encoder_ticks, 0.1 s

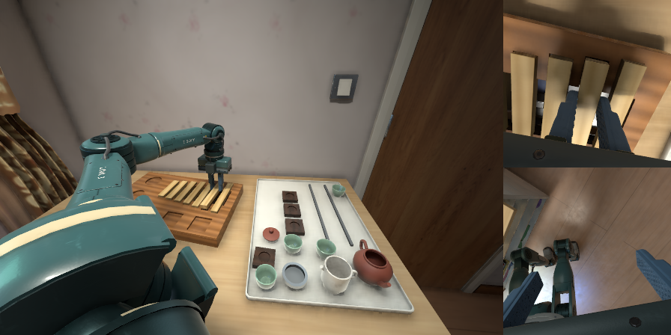R joints -4 122 30 109 -51 100 -148, 336 -344 1115, 0 0 -100, 0 -100 0, 110. L joints 106 85 -112 74 -86 88 24, 374 609 859, -5 -3 -100, 58 -81 -1, 23. Torso joints 314. Base. Head 50 29. Camera 88 69 1269, 57 67 -48, 76 -65 0
2003,3433,2389,3288,1464,3185,367,110,3253,3014,775,2889,1069,3047,2324,23,314,0,0,2048,2611,2374

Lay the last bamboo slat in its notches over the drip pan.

2003,3433,2389,3288,1463,3185,367,110,3248,3009,774,2881,1073,3041,2321,12,314,0,0,2048,2612,2374
